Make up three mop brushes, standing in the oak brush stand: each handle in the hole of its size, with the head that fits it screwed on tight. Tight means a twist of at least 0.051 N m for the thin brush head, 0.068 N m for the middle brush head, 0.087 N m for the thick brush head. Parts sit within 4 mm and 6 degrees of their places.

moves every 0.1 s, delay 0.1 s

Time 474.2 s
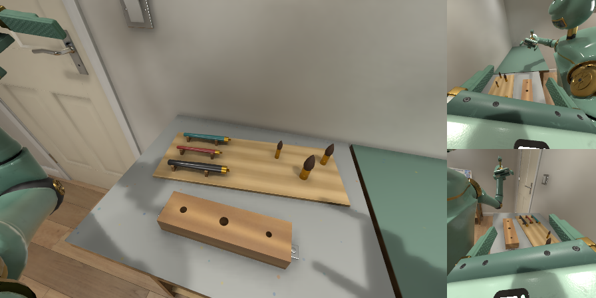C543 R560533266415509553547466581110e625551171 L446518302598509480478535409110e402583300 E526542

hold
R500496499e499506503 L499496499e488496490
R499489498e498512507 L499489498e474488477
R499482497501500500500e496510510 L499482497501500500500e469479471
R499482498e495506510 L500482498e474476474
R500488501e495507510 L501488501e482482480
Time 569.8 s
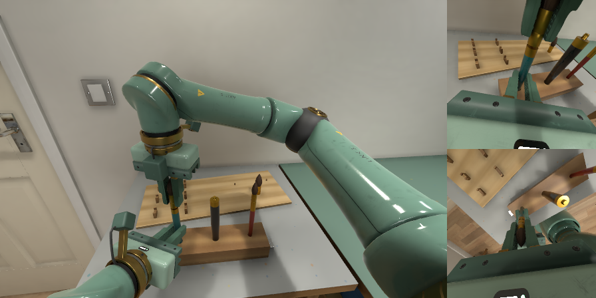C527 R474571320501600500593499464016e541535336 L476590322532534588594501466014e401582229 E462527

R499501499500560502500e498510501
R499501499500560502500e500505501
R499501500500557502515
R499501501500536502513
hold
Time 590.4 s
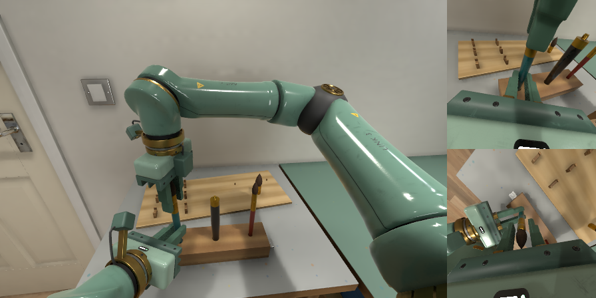C527 R474572320500600500520500598028e545524333 L476589321532534588594500466014e401582229 E462527

R500499499501441500500
R500500500501440499500
R500500500501440499500
R500499499501441500500
R500499499501441500500
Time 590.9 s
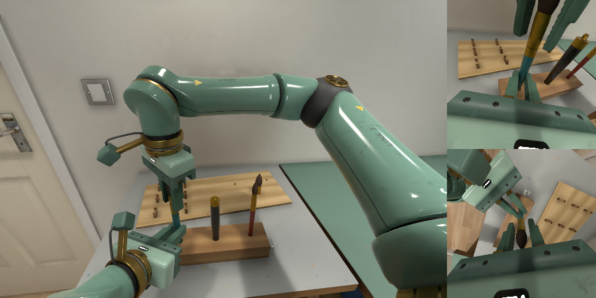C527 R474572320500600500420500561028e545520332 L476589321532534588594500466014e401582229 E462527

R500499500501441500500
R501499500501441499500
R501499500501440500500
R500499499501444500500
R500500499501466500500
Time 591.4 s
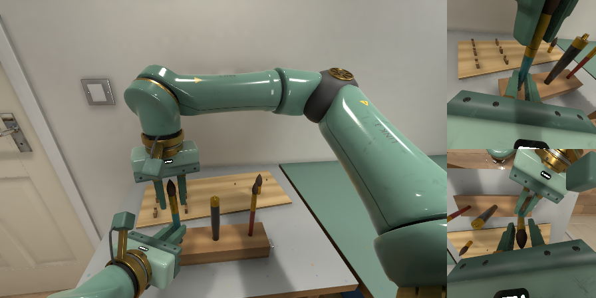C527 R474572320500600500411500455028e546517331 L476589321532534588594500466014e401582229 E462527

R500500499500488499500
hold
hold
R500499500501500500481
hold
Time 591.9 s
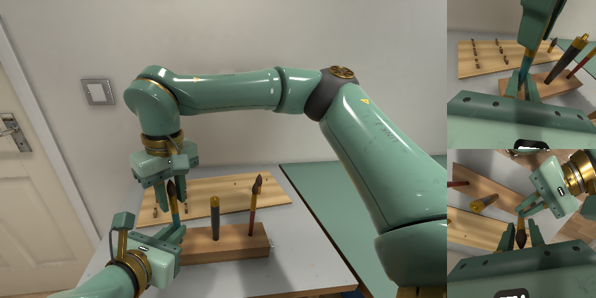C527 R474572320500600499429500430028e546517331 L476589321532534588594500466014e401582229 E462527

hold
hold
R500500499500505501500
R500500499499525501504
R500500499499547501500
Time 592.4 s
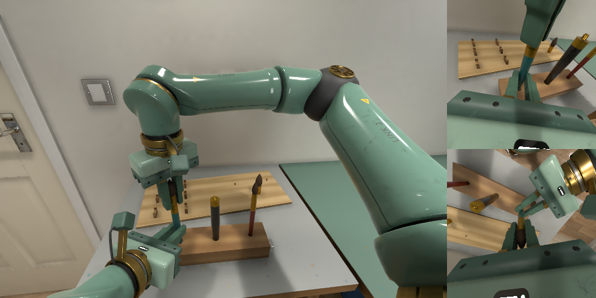C527 R474572320500600500427500432016e546517331 L476589321532534588594500466014e401582229 E462527

R500499499499558501500
R500499499498559501500
R500500499498559502500
R500500499499559502500
R499500499499559502500
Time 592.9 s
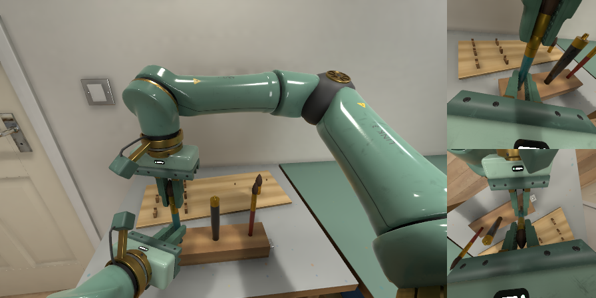C527 R474572320501600500403501526016e545519332 L476589321532534588594501466014e401582229 E462527

R499500500499560502500
R499500500499560502500
R500500500500559501500
R500500500500559501500
R500500500500560501500
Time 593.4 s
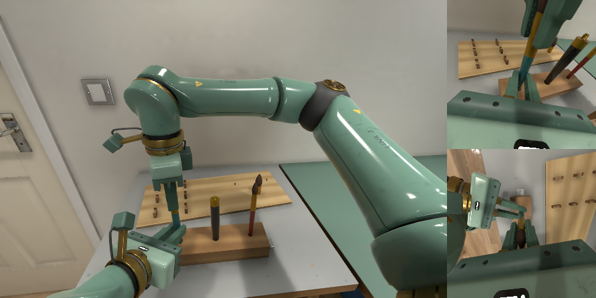C527 R474572320500600499481501598016e545523333 L476589321532534588594500466014e401582229 E462527

R500500500500559500500
R500500499499559500500
R500500499499560501500
R501500499499560501500
R500500499499559501500e498513503
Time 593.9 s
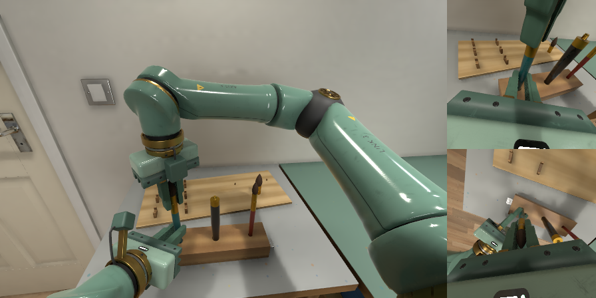C527 R474572320500600500580500559016e544527334 L476590321532534588594500466014e401582229 E462527

R500500499498559501500
R500500499498559501500
R500500499499559501500
R499500500499555501500
R499500500499549502500
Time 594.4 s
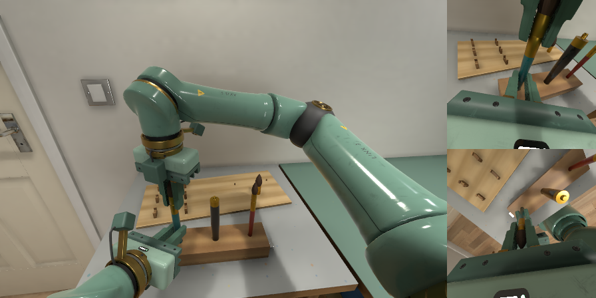C527 R474572320501600500589499454016e542532335 L476590321533534588594501465014e401582229 E462527

R499500500500539502500
R500500500500528501500
R500500500500519501500
R500500500500514501500
R499500500501510500500
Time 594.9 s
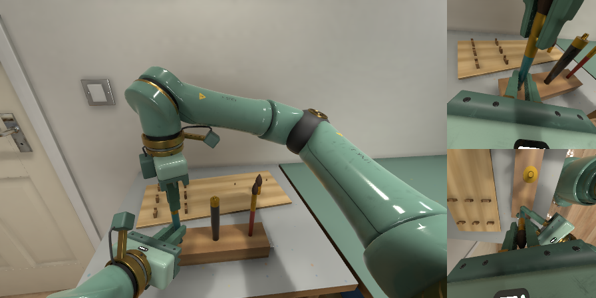C527 R474572320500600499543499410016e542536336 L476590322533534588594500465014e401582229 E462527

R499499500501507500500
R499499500501504501500
hold
hold
R500500500501500501516
